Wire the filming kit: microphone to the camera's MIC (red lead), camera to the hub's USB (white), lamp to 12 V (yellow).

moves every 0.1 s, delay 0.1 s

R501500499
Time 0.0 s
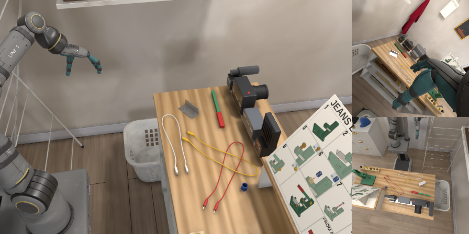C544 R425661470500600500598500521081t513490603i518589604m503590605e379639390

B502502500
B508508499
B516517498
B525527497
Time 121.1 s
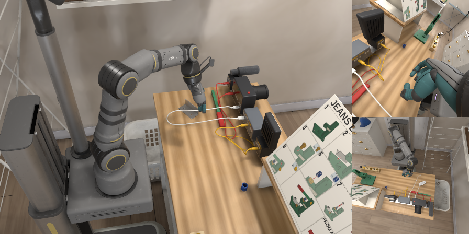C544 R525705476519594530512528405012t514522591i514556592m505536562e462637428

hold
hold
hold
hold
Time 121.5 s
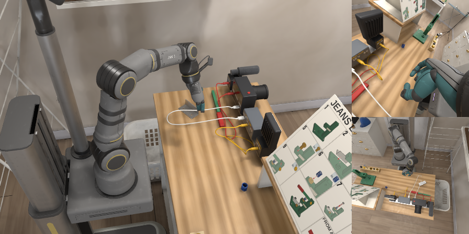C544 R524704476519594529512527405012t514522591i514556592m505536562e461636428

hold
hold
hold
hold
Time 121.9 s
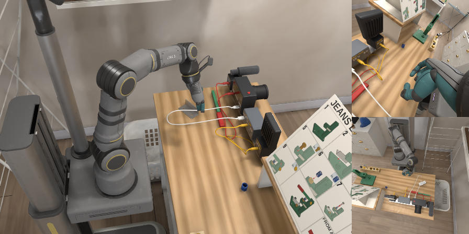C544 R524704476519594529512527405012t514522591i514556592m505536562e461636428

done
